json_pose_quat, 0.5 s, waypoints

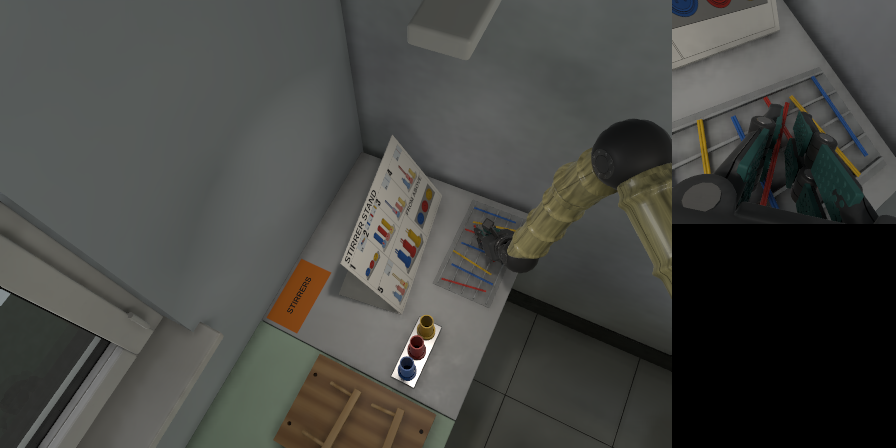R 647 -659 51, 48 -43 -76, -66 -75 0, 15. Base. Camera 528 32 1467, 33 -34 -88, -86 -49 -13
{"arm": {"position": [0.647, -0.659, 0.051], "rotation": [0.123, 0.879, -0.329, 0.322], "gripper": 0.015}, "base": [0.000, 0.000, 0.000]}

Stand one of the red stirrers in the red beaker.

{"arm": {"position": [0.647, -0.659, 0.043], "rotation": [0.124, 0.879, -0.326, 0.324]}}
